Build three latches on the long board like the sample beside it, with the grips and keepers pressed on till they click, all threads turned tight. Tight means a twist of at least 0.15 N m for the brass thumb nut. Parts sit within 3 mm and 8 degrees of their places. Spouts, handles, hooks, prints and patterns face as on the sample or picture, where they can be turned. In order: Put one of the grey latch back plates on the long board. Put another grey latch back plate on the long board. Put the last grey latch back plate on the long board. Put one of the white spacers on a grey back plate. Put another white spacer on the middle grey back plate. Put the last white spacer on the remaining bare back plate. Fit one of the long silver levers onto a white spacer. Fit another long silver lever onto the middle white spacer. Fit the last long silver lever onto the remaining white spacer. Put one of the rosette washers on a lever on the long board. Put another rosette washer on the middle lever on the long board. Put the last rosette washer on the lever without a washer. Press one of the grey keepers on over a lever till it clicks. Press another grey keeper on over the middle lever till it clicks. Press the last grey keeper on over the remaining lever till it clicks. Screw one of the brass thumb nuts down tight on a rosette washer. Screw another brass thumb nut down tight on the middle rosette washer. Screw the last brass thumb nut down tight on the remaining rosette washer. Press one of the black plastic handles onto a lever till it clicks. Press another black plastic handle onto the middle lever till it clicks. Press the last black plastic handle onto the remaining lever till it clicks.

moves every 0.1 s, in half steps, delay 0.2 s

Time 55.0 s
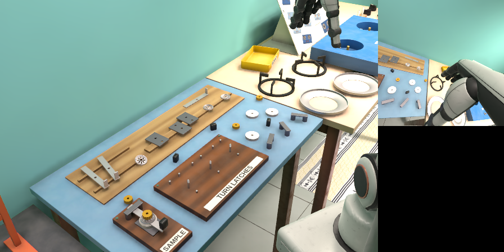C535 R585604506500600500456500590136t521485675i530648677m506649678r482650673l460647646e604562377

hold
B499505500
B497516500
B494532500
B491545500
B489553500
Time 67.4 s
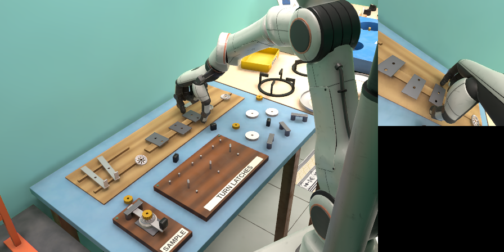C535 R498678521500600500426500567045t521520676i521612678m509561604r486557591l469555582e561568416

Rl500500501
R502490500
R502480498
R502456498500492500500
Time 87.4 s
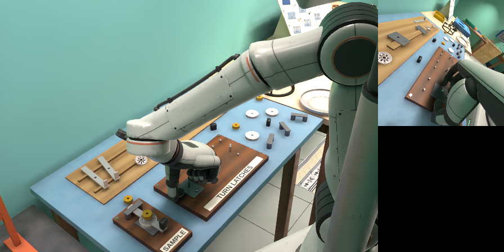C535 R496681433500600499567500575028t523532655i523601657m509561601r486558588l469556579e562560384

Rr500500503l500500502
R500492500r500500503
R500482502
R492474526
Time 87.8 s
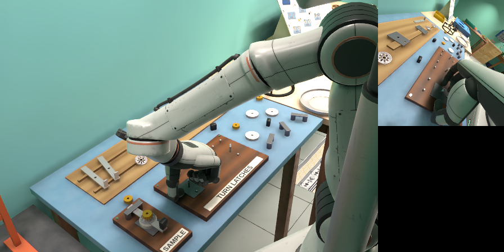C535 R496681433500600499567500575028t523532655i523601657m509562605r486557592l470555584e562560384

R478474556500498500500
R466480579
R460488589m500500501
R459494591
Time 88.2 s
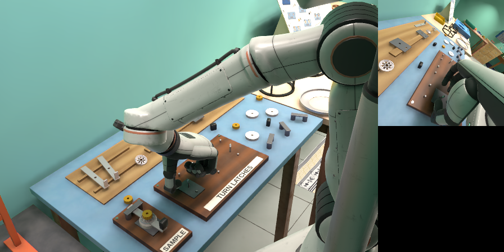C535 R493676439500600499566501575028t523532655i523601657m509562605r486557594l469555585e561560385

R459496593502498502500
R460498595
R459500593
R461502591502498502500
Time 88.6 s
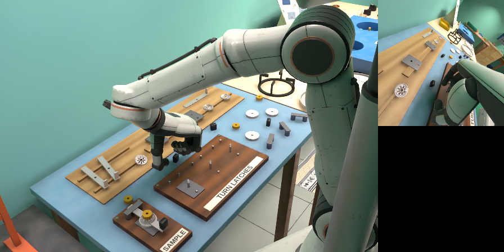C535 R484674459501600499566501575028t523532655i523601657m509562606r486557594l469555585e550563392

R459504593
R463508582502498502500
R470512568
R479514546505498503500
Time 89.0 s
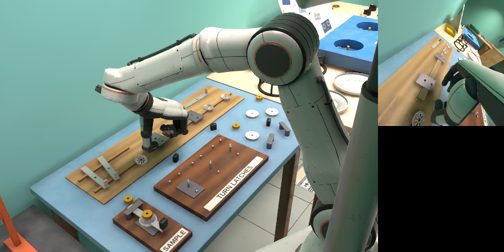C535 R475675479501600498565501576028t523532655i523601657m509562606r486557594l469555585e539570402

R491514525
R498510509
hold
hold
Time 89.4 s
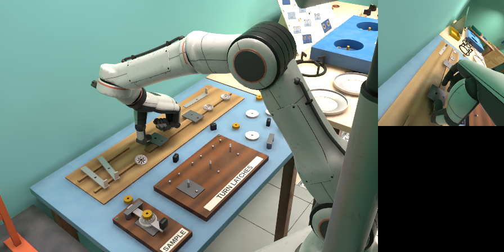C535 R470678490500600499564500577028t523532655i523601657m509562606r486557594l469555585e533575409

hold
hold
hold
R502496498
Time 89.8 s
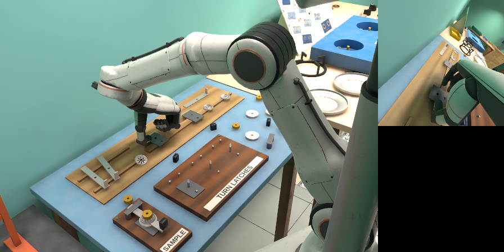C535 R470679490500600500564500577028t523532655i523601657m509562606r486557594l469555585e533575409

hold
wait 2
R502498498
R500502498500498500500
R499506496498496500500
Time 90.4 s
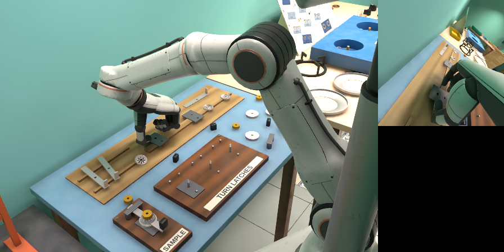C535 R470679490500600500564500577028t523532655i523601657m509562606r486557594l469555585e533575409

R500506498
R502504500500500500500
R502504500
R503506497
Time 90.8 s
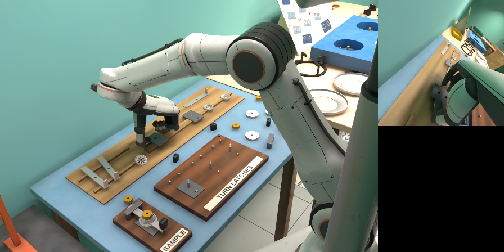C535 R469680490500600499563500578028t523532655i523601657m509562606r486557594l469555585e532575409

R503506497
R502504500
hold
hold
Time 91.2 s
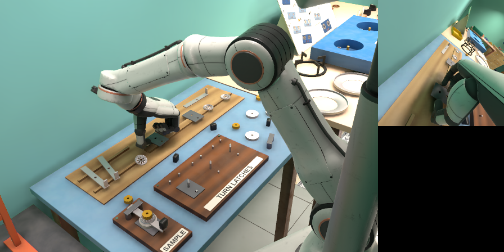C535 R469682489500600500563500578028t523532655i523601657m509562606r486557594l469555585e532575409

Rt501506500i500497500
Rt501507500i500495500
Rt501506500
Ri500495500
Rt500500499i501498499m500500499r500500499l501500499
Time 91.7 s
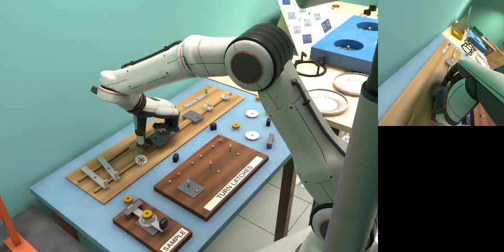C535 R469682490500600500563500578022t524537655i524598656m509562606r486557594l469555585e532576409

Rt500502498i501496498m500500496r500500497l501501497
Rm500499495r500500496l501500496
Rt500505499i500496499m500500495r500500496l501500496
Rt500506499i500495499m500500495r500500496l500501496
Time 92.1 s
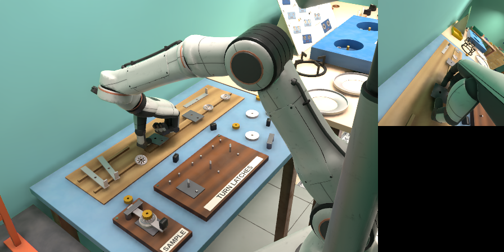C535 R469682490500600500563500578022t524536655i524597656m509562604r486557592l470556583e532576409

Rm500500496r500500496l500501497
Rt501507498i501494498m500500496r500501496l500501497
R504498499t501508498i501493498m500500496r500501496l500501497
R504492499t501508497i501492497m500500496r500501496l500501497
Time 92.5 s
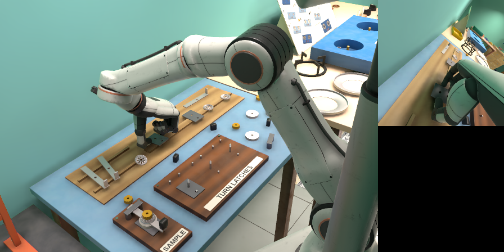C535 R469682490500600500563500578021t524537655i524597656m509562597r486557587l470557578e532576409

R505480497m500501496r499501497l500501497
R512458489
R526442478500502502500m500501497r499502498l500501498
R546444459500504500500
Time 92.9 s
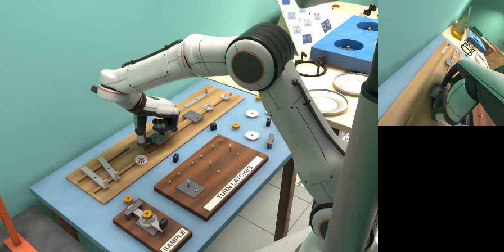C535 R470681489500600499563500578021t524537655i524597657m509562592r486558582l469558574e532575409

R565456442500506500500
R575470432500506500500m500501500r500502499
R580484429500506498500
R580494429500506498500
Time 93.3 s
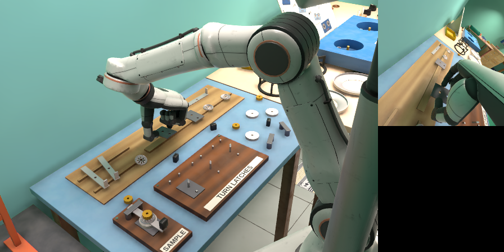C535 R478670481499600500565500576022t524537655i524597657m509563589r485560580l469559573e543568401

R580498429500506498500
R578502429498506498500
R575508432
R567512440498504498500
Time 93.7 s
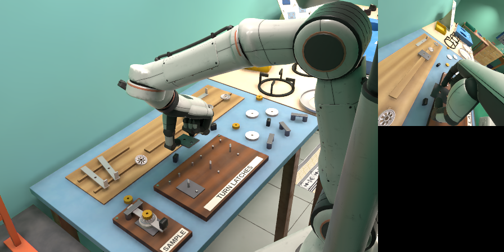C535 R495668466499600501568500573022t524537655i524597657m509564589r486561580l469559572e559561390

R553516453
R534518470497504497500
R519514485
R507508496
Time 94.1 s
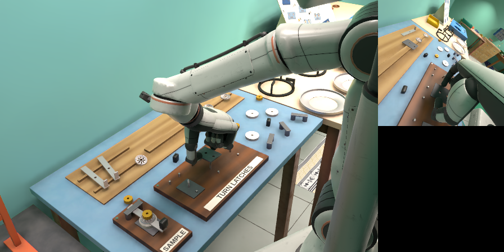C535 R509670453498600501570500572022t524537655i524597657m509564589r486561580l469559572e572559382

hold
hold
hold
hold
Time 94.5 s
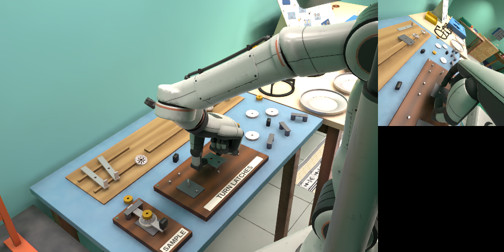C535 R511672451500600500571500571022t524537655i524597657m509564589r486561580l469559572e572559382

hold
R500500500
hold
hold
hold
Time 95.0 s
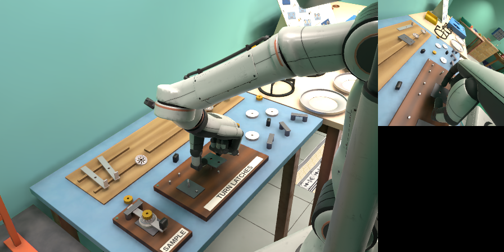C535 R511673451500600500571500571022t524537655i524597657m509564589r486561580l469559572e572559382

R500498502
R500498502500498500500
R500500502500496500500
R500500500
R500500500
R502502500
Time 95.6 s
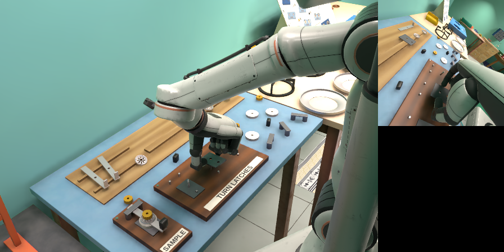C535 R511673452500600500570500572022t524537655i524597657m509564589r486561580l469559572e572559382

R502504500
R502504500
hold
R502502500
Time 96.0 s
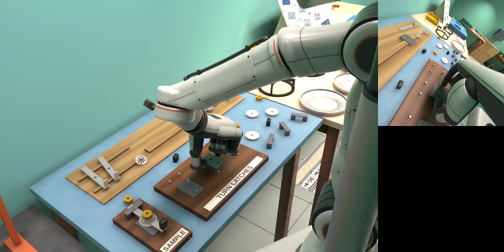C535 R511673452500600500569500572022t524537655i524597657m509564589r486561580l469559572e571559382

R502506500
R502508500
R500508502
R502510502
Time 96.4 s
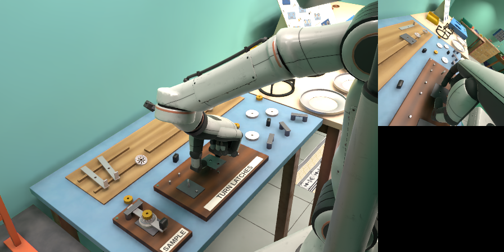C535 R511674452500600500569500572022t524537655i524597657m509564589r486561580l469559572e571559382

R502510500
R502510500
R500508500
R500508500
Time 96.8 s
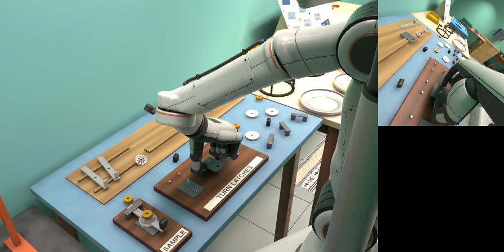C535 R511677452500600500569500572022t524537655i524597656m509564589r486561580l469559572e570559383

R502508500
R502510500
R502508500
R502508500
